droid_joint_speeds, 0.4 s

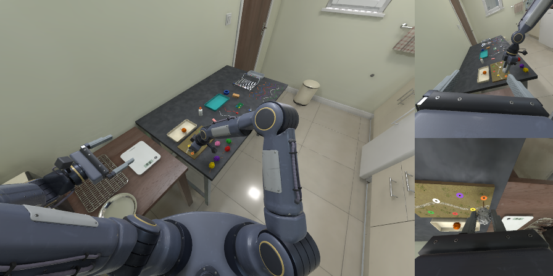R joints -19 59 8 89 -17 18 -29, 525 105 73, 22 45 -87, -90 44 0, 33. L joints 66 -8 0 130 69 79 14, 334 337 318, 83 -50 -24, -55 -71 -43, 110. Torso joints 532. Camera 49 4 741, 64 2 -77, 3 -100 0

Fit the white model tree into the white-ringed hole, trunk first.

[0.20, 0.05, 0.07, -0.47, 0.02, 0.43, -0.14, 0.76, 0.00, 0.00, 0.00, 0.00, 0.00, 0.00, 0.00, 0.00, 0.000]
